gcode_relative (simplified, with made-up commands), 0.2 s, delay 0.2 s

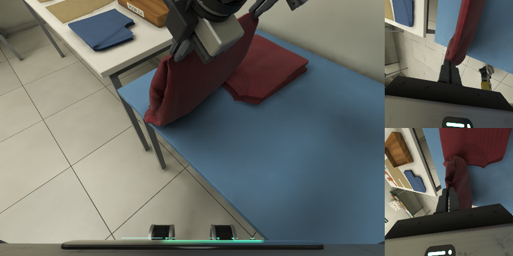R 570 -151 1078, 40 39 -83, -60 -57 -56, 4. L 402 26 1077, 40 39 -83, -61 -57 -56, 3. Base. Head 0 56. Camera 111 0 1263, 56 0 -83, 0 -100 0

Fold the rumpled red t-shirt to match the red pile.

T1 G91 G1 X-12.5 Y-11.8 Z-16.3 A-1.7 B2.2 C-0.1 S0.0
T2 G91 G1 X-12.1 Y-12.0 Z-15.8 A-1.7 B2.2 C0.2 S0.0
